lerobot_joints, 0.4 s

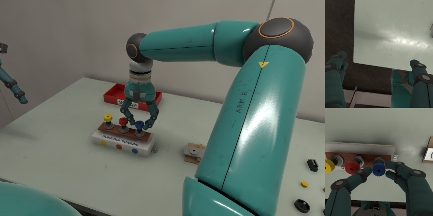R joints 152 56 -109 100 122 -74 156, 496 -80 106, 0 1 -100, -2 -100 -1, 27, tips 0 -23 145, 12 21 146, -12 21 146. L joints 151 98 -96 113 -64 100 -44, 430 318 180, 0 0 -100, 0 -100 0, 126, tips 0 75 145, 12 -74 147, -12 -74 147. Torso joints 342. Base. Camera 23 -199 482, 83 9 -55, 15 -99 6
{"right_j1.pos": 151.6, "right_j2.pos": 55.9, "right_j3.pos": -108.8, "right_j4.pos": 100.5, "right_j5.pos": 121.6, "right_j6.pos": -74.2, "right_j7.pos": 155.9, "right_grip.pos": 21, "right_thumb_x.pos": 0.0, "right_thumb_y.pos": -22.9, "right_thumb_z.pos": 145.4, "right_index_x.pos": 11.5, "right_index_y.pos": 21.2, "right_index_z.pos": 146.5, "right_middle_x.pos": -11.5, "right_middle_y.pos": 21.2, "right_middle_z.pos": 146.5, "left_j1.pos": 150.5, "left_j2.pos": 97.7, "left_j3.pos": -96.4, "left_j4.pos": 112.9, "left_j5.pos": -63.9, "left_j6.pos": 100.1, "left_j7.pos": -43.7, "left_grip.pos": 100, "left_thumb_x.pos": 0.0, "left_thumb_y.pos": 75.1, "left_thumb_z.pos": 145.4, "left_index_x.pos": 11.5, "left_index_y.pos": -74.0, "left_index_z.pos": 146.5, "left_middle_x.pos": -11.5, "left_middle_y.pos": -74.0, "left_middle_z.pos": 146.5, "t1.pos": 342.5, "forward.pos": 0.0, "left.pos": 0.0, "turn_left.pos": 0.0}

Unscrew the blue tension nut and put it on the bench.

{"right_j1.pos": 151.1, "right_j2.pos": 56.0, "right_j3.pos": -108.1, "right_j4.pos": 100.5, "right_j5.pos": 121.2, "right_j6.pos": -74.6, "right_j7.pos": 153.0, "right_grip.pos": 14, "right_thumb_x.pos": 0.0, "right_thumb_y.pos": -18.4, "right_thumb_z.pos": 145.4, "right_index_x.pos": 11.5, "right_index_y.pos": 16.7, "right_index_z.pos": 146.5, "right_middle_x.pos": -11.5, "right_middle_y.pos": 16.7, "right_middle_z.pos": 146.5, "left_j1.pos": 150.5, "left_j2.pos": 97.7, "left_j3.pos": -96.3, "left_j4.pos": 112.9, "left_j5.pos": -63.9, "left_j6.pos": 100.1, "left_j7.pos": -43.7, "left_grip.pos": 100, "left_thumb_x.pos": 0.0, "left_thumb_y.pos": 75.1, "left_thumb_z.pos": 145.4, "left_index_x.pos": 11.5, "left_index_y.pos": -74.0, "left_index_z.pos": 146.5, "left_middle_x.pos": -11.5, "left_middle_y.pos": -74.0, "left_middle_z.pos": 146.5, "t1.pos": 342.5, "forward.pos": 0.0, "left.pos": 0.0, "turn_left.pos": 0.0}
